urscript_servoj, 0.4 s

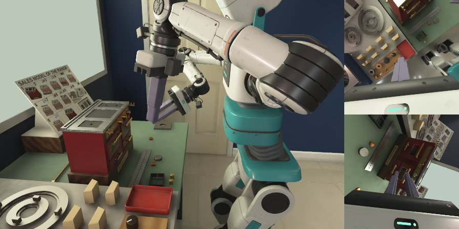R joints 90 30 -115 140 9 -82 4, 442 -19 200, 81 34 -49, 37 35 86, 24. L joints 154 73 -122 119 -68 100 14, 364 340 363, 20 0 -98, -49 -86 -10, 0. Torso joints 358. Base. Camera 249 871 592, 11 -92 -38, -99 -12 -1
servoj([1.5724, 0.5153, -2.0069, 2.4372, 0.1502, -1.4358, 0.0662]) # right
rq_move(208) # right
servoj([2.6929, 1.2696, -2.1238, 2.0835, -1.1850, 1.7453, 0.2483]) # left
rq_move(255) # left
set_torso([0.358])
set_base([0.000, 0.000, 0.0000])

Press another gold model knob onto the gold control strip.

servoj([1.4720, 0.3806, -1.7606, 2.2773, 0.7012, -1.3019, 0.1564]) # right
servoj([2.6934, 1.2688, -2.1234, 2.0830, -1.1847, 1.7454, 0.2481]) # left
set_base([0.000, 0.000, 0.0001])
